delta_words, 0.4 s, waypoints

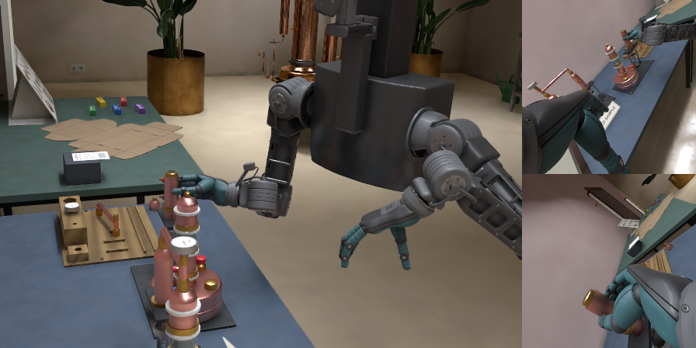R -186 610 1515, -89 0 -46, -46 6 89, 29, tips 15 23 124, 23 67 125, 7 68 125, -10 43 56. L 254 594 1149, 0 100 0, 99 0 -16, 96, tips 15 12 123, 21 -106 124, 4 -106 125, -13 -107 122. Base. Camera 851, 2 35 94, 100 -5 0

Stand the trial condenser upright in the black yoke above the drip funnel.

R down 5 close 15t505535487i499483494m499483492r500500500 L right 0 B500500500
